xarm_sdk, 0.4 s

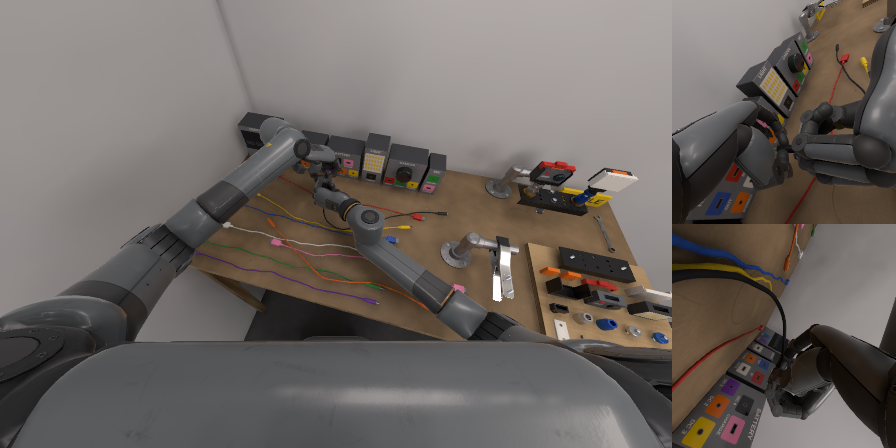R 593 26 918, 98 1 -17, -1 100 2, 0, tips 25 42 122, 25 59 122, 6 35 77, -12 33 68. L 627 29 904, 0 -6 -100, -52 85 -5, 0, tips 16 -34 107, 25 -54 109, 6 -45 64, -14 -43 57. Base. Head 0 58. Camera 119 0 1439, 53 0 -85, 0 -100 0
right.set_servo_cartesian([593.4, 26.1, 918.2, 174.2, 79.9, 174.7])
right.set_gripper_position(0)
right.move_thumb(25.0, 41.7, 122.4)
right.move_index(24.6, 58.5, 122.0)
right.move_middle(5.6, 34.8, 76.7)
right.move_ring(-12.4, 33.0, 68.0)
left.set_servo_cartesian([627.4, 29.3, 904.0, -177.2, -1.7, -148.5])
left.set_gripper_position(0)
left.move_thumb(16.5, -34.2, 106.7)
left.move_index(24.5, -53.8, 108.8)
left.move_middle(5.6, -45.0, 63.7)
left.move_ring(-13.6, -43.1, 56.7)
base.move(0.0, 0.0, 0.0)
head.move(-0.1, 58.1)

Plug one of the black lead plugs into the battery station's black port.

right.set_servo_cartesian([592.9, 26.0, 919.7, 174.1, 79.9, 174.7])
right.move_thumb(28.0, 65.2, 109.7)
right.move_index(23.6, 44.0, 115.8)
right.move_middle(5.6, 34.7, 76.7)
right.move_ring(-12.1, 33.0, 68.0)
left.set_servo_cartesian([627.5, 29.4, 905.9, -177.2, -1.7, -148.6])
left.set_gripper_position(7)
left.move_thumb(16.3, -32.1, 107.0)
left.move_index(24.5, -54.8, 108.9)
left.move_middle(5.6, -44.8, 64.1)
left.move_ring(-13.4, -42.4, 56.9)
